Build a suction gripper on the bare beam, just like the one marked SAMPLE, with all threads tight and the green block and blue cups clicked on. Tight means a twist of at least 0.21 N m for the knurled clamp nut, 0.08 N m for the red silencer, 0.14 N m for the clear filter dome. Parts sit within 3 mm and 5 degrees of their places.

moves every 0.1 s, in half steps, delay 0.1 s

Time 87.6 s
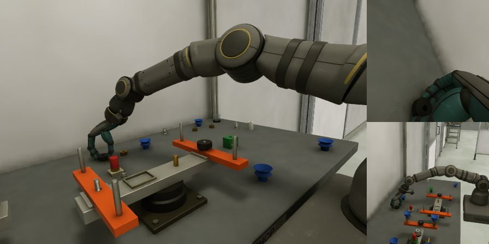C514 R436555397500600500402500519027t513519605i518559606m503559606e529492356

Rt500506498i500495498m500496498
Rt501512497i500494498m500495498
R500496500
R502484497i499494499
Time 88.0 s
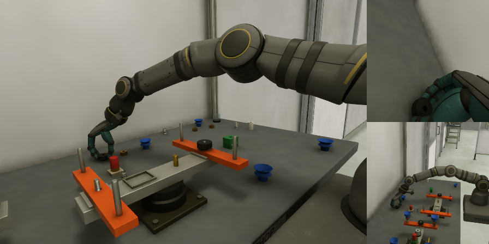C514 R436555397500600500402501519025t513520604i518558605m503557605e529492356

R506468487500502500500
R515446461500506500500m501495499
R527430430500512500500
R538424400500516500500
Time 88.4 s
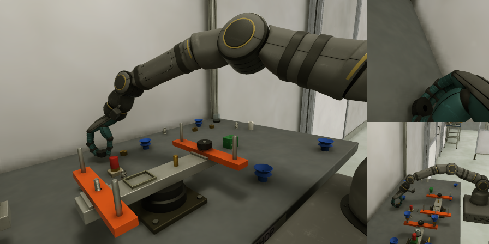C514 R438549392500600500402500521025t513520604i517558605m504557605e531483354

R548424382500520500500t500512497i500493498
R551426372500520500500t500514497i500492498m500494498
R552428370500520500500t501516496i500491498
R553430369498520499500
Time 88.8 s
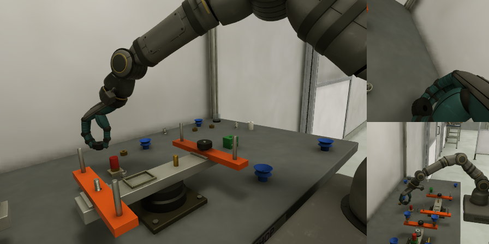C514 R445537372499600500405499532024t513520604i518557605m503557606e540462339

R553430369498522499500
R551430367498522499500t501515496m500493498
R551430367500522497500
R551434367500522497500
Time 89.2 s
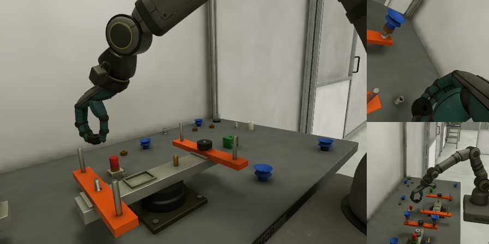C514 R454526351499600500410499543024t513520604i518557605m503557606e550451323

R551440367500522497500
R548464375498520499500
R544494387500518500500
R533530414500514500500
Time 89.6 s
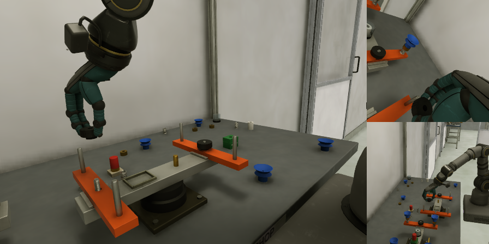C514 R462519330500600500415500553024t513520604i518557605m503557606e560447314

R522552443
R511554470
R504544488498502499500
R502526497
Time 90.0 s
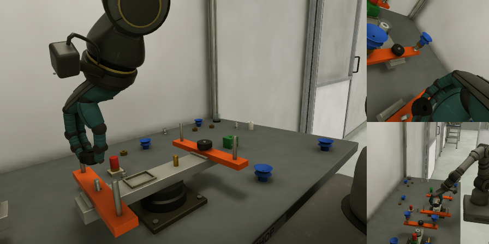C514 R464527323500600500417500556024t513520604i518557605m503557606e559448313

hold
hold
R500500503
hold
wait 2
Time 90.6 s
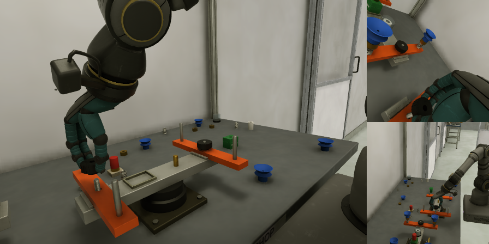C514 R464529322500600500418500557024t513520604i518557605m503557606e559448313

hold
R500500503
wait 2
R503504500
R505510497
R505514497
R503514502
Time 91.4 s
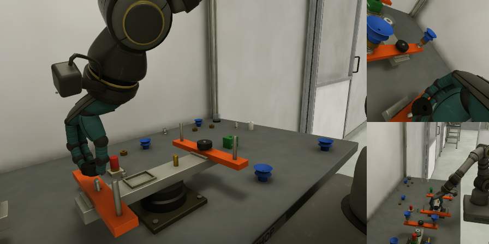C514 R465530322500600500418500557024t513520604i518557605m503557606e558448313

R500514510
R496514515
R497514510
R500512503
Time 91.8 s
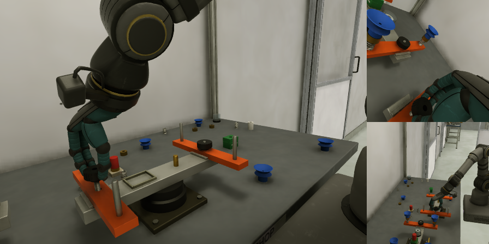C514 R465532323500600500418500557024t513520604i518557605m503556606e557448313

hold
hold
hold
hold
R502504501
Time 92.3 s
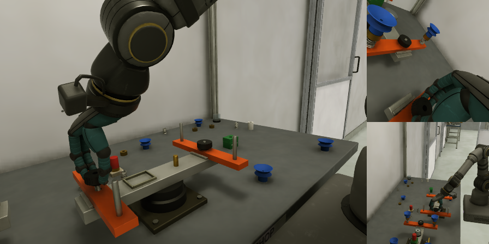C514 R465533323500600500418500557024t513520604i518557605m503556606e557448313

R500510503
R500512503
R500510503500506500500
R500506503500540500500
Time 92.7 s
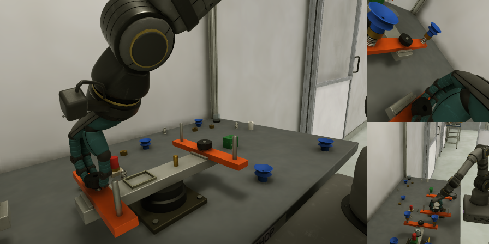C514 R465535323500600500418500557024t513520604i518557605m503556605e556448313

R500502503500578500500
R499502504501610498500
R499500504501624498500
R499500504500628500500
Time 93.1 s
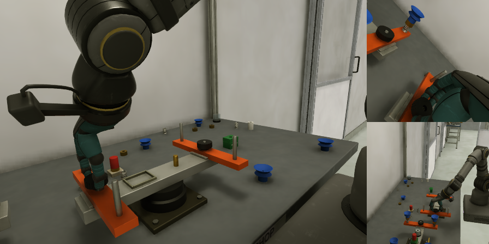C514 R464535323500600499454501589024t513520604i518557605m503556605e548451312

R500500503500630500500
R502500504500630500500
R502500504501630498500
R502500504501628498500
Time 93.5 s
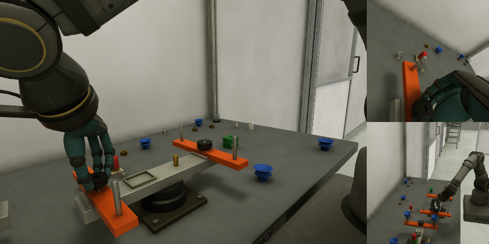C514 R464535323499600499524501597024t512519604i518556605m503556605e533460310

R502500504501624498500
R500500503500606500500
R500500503500584500500
R500500503500552500500
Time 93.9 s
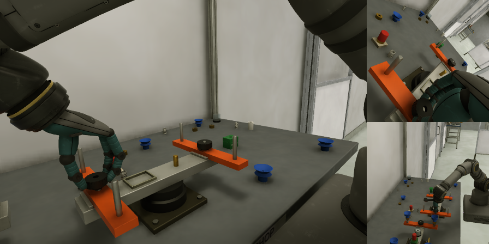C514 R464535323499600500576500565024t511520604i518556605m503556606e523470310

hold
hold
Rt503514496i499493498
Rt503513497i499494498m501495497
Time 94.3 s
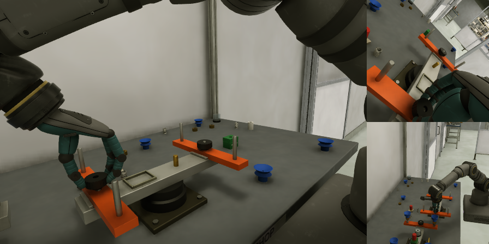C514 R464535323500600500583500556024t511520604i518556605m503557606e521472311

Rt503511498i499495499m501495498
Rt501506499i500497499m500497499
Rt499500500i500499500m500500501
Rt500499500i500501500m500501500
Rt500499500i500501500m500501500
R502500501500474500500t500498500i500502500m500502500e510486503
R500500503500432500500t500497500i500503500m500503500
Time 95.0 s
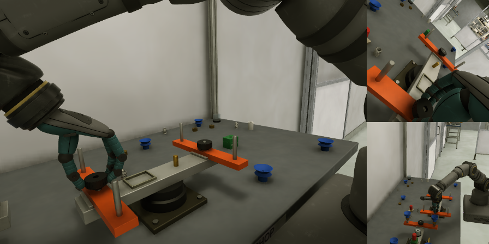C514 R464535323500600500582500557029t511517604i518559605m503559606e521472311

R500498503500388500500t501495500i500506500m500508500
R500498500500364500500t501497500m500506500
R501498498500354500500t501499500m500503500
R501498498500354500500t501500500
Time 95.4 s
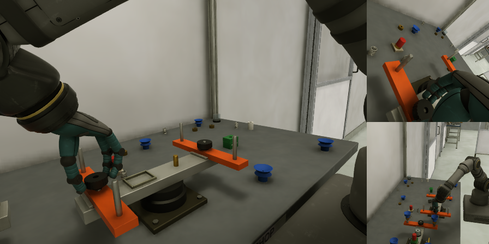C514 R464535323500600500529500596038t512514604i518564605m503565606e532461310

R501498498500354500500
R502498497500354500500
R504498498500354500500
R504498498499356502500
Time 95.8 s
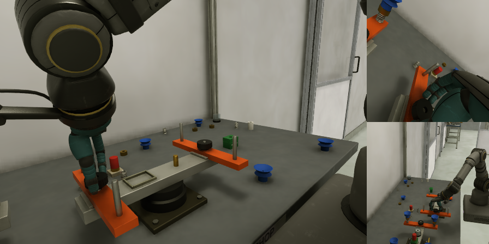C514 R464535323501600500449501586038t512514604i518565605m503565606e548451312

R504498501499368502500
R503498502499390502500
R502498501499410502500
R500498503499422502500
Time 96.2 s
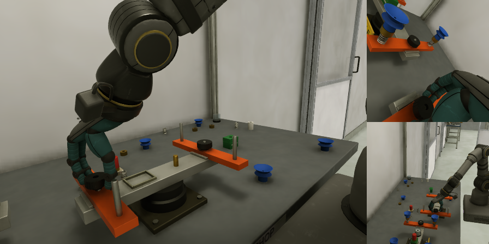C514 R465535322501600500407501536038t512514604i518565605m503565606e558448315

R499498504499426502500
R499498504499426502500
R499498504499424502500
R499498502499422502500e489512563
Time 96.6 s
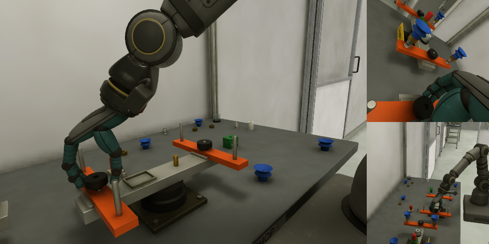C514 R465535323501600501400501495038t512514604i518565605m503565606e558448319

R499496502499408502500
R499496502497386500500
R500494503497366500500
R502496504497356500500
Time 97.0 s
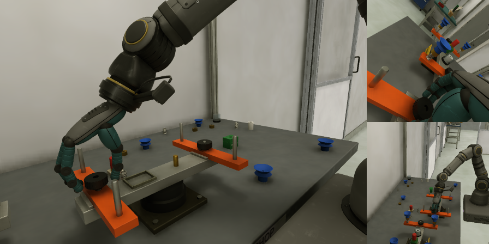C514 R465535322501600501419501441038t512514604i518565605m503565606e554453334

R502498507499352502500
R502502507499352502500
R502504507500368500500
R502504507500394497500
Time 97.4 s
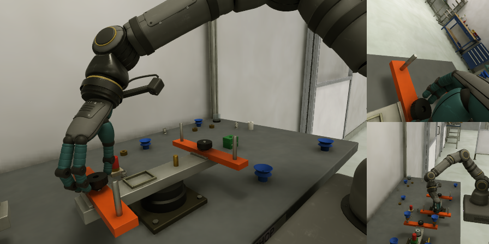C514 R465535323499600500487500401038t512514604i518565605m503565606e541466347

R503504505501428498500
R503502502
R502502501501484498500
hold
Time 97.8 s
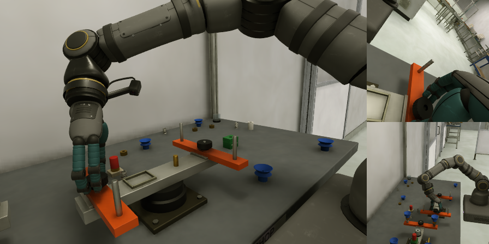C514 R465535323499600500518500402038t512514604i518565605m503565606e534473348

R502500501
hold
Rt500503500i500497500m500496499
Rt500505500i500495500m500494499
Ri500495500
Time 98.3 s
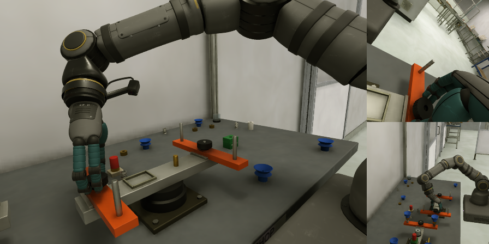C514 R465535323500600500518500402033t512516604i518562605m503562605e534473348

Rt500504500i500495500m500495500
Rt500504500i500497500m500501500
Rt500504500i500501500
R500498503500502500500t500499500i500499500m500499500
R502498501500506500500t501505499i500494499m500496500
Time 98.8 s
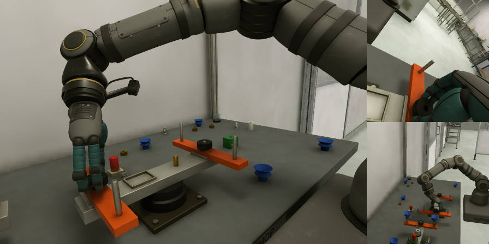C514 R465535323500600500518500402028t512520604i518561606m503561605e534473348

R500498500500518500500t501511497i500490498m501494499
R500498500500556500500t501515496i499488497m501493498
R500498500500596500500i499489497
R500498500500628500500t501515496i499488497m500493498
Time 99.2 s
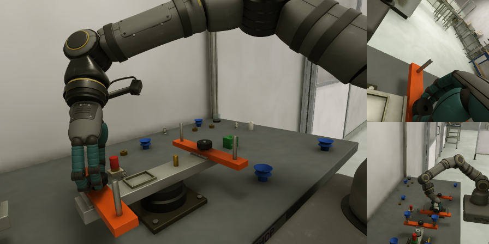C514 R465535323501600500503500400025t513521604i518558605m504559605e539468348

R500498500500640500500
R500500500500644500500
R499500502500642500500t502516496i499490497
R500500503502636501500
